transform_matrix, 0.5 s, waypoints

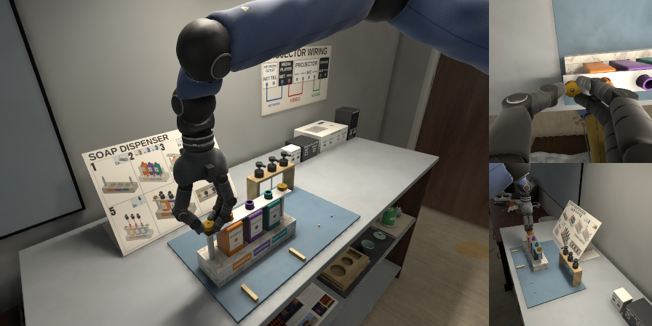R 602 380 987, 0 0 -100, 0 -100 0, 14, tips 0 -19 177, 15 18 178, -15 17 178. Base. Camera 165 552 1341, 77 -48 -42, -54 -84 -3
matrix: 1.000 0.001 -0.001 0.602 0.001 -1.000 0.004 0.380 -0.001 -0.004 -1.000 0.987; gripper: 0.014; thumb: 0.000 -0.019 0.177; index: 0.015 0.018 0.178; middle: -0.015 0.017 0.178
base: 0.000 0.000 0.000

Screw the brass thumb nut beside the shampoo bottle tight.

matrix: 0.536 -0.844 0.000 0.605 -0.844 -0.536 -0.001 0.378 0.001 0.001 -1.000 0.987; gripper: 0.000; thumb: 0.000 0.001 0.168; index: 0.015 0.004 0.172; middle: -0.015 0.004 0.173
